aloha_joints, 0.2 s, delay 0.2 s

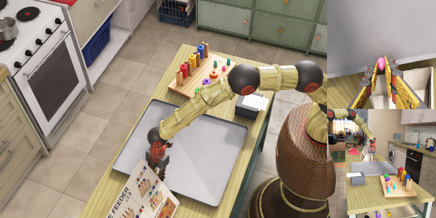R joints -11 42 29 63 10 40 -56, 747 169 40, 8 13 -99, -85 52 0, 15. Torso joints 249. Base. Camera 557 1012 1580, 9 -63 -77, -100 -6 -7
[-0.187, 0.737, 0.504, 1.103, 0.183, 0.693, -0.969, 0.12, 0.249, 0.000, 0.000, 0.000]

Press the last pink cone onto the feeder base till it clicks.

[-0.164, 0.684, 0.519, 1.150, 0.181, 0.682, -0.948, 0.07, 0.249, 0.000, 0.000, 0.000]
